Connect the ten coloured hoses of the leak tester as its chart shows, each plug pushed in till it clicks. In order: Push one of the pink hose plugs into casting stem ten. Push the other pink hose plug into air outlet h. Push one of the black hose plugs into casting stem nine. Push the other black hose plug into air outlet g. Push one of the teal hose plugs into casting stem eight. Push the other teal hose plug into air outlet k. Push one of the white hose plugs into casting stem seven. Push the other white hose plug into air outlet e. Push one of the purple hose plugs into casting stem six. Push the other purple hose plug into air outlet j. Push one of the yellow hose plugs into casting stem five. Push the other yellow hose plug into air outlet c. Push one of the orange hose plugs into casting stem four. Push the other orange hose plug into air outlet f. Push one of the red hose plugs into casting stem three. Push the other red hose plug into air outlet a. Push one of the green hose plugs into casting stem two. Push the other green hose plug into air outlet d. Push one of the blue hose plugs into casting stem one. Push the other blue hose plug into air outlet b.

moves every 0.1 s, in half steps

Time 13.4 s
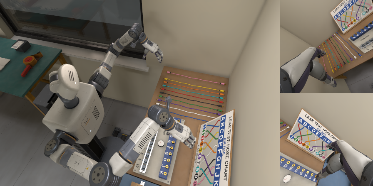C554 R534716338500600500594500467096t515488623i521606624m504606625r487607622l472604602e454689288 L505719478500600500406500533096t515512623i521394624m504394625r487393622l472396602e434730516

hold
R500496500 L500496500
R500486500e500486500 L500486500e500486500
R500472500e500472500 L500472500e500472500
R500458500e500458500 L500458500e500458500
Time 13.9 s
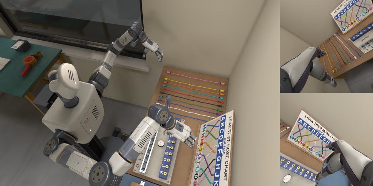C554 R534714338500600500594500467096t515488623i521606624m504606625r487607622l472604602e454687288 L505717478500600500406500533096t515512623i521394624m504394625r487393622l472396602e434727516

R498448499e499452502 L498448499e503452500
R500446500e500450503 L500446500e506450500
R500448500e500452503 L500448500e504452498
R500454500e500454500 L500452500e503454500
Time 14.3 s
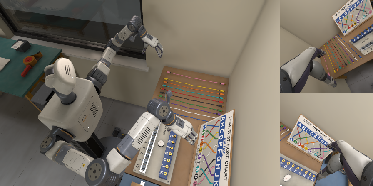C554 R534703338500600500594500467096t515488623i521606624m504606625r487607622l472604602e453677289 L505706478500600500406500533096t515512623i521394624m504394625r487393622l472396602e435718516

R500454500e500454500 L500454500e500454500
R500454500e500454500 L500456500e500454500
R500454500e500454500 L500456500e500454500
R500456500e500456500 L500456500e500456500
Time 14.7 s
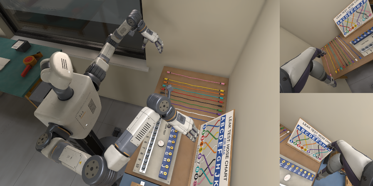C554 R534694338500600500594500467096t515488623i521606624m504606625r487607622l472604602e453668289 L505697478500600500406500533096t515512623i521394624m504394625r487393622l472396602e435709516

R500458500e500456500 L500456500e500456500
R500460500e500458500 L500458500e497458500
R500460500e500458500 L500460500e497458500
R500458500e500458500 L500460500e500458500
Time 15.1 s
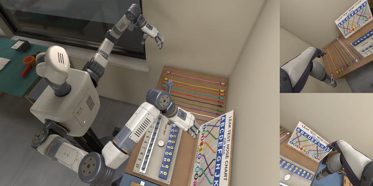C554 R534686338500600500594500467096t515488623i521606624m504606625r487607622l472604602e453660289 L505689478500600500406500533096t515512623i521394624m504394625r487393622l472396602e435700516

R500458500e500458500 L500458500e500460500
R500464500e501462498 L500464500e496462499
R500478500e501472496 L500476500e492470501
L500492500
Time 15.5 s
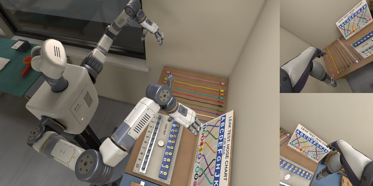C554 R534679338500600500594500467096t515488623i521606624m504606625r487607622l472604602e454653288 L505682478500600500406500533096t515512623i521394624m504394625r487393622l472396602e435693516

hold
hold
hold
hold
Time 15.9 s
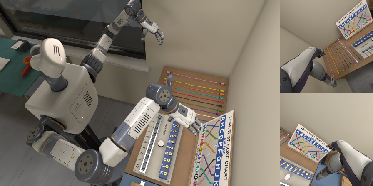C554 R534679338500600500594500467096t515488623i521606624m504606625r487607622l472604602e454652288 L505682478500600500406500533096t515512623i521394624m504394625r487393622l472396602e434692516

hold
Li499500500m500504500
Li498500500m500524497r500516501l500505502
Li496500500m501551480r500543492l502529507
Li495500500m502555456r502562465l506558491
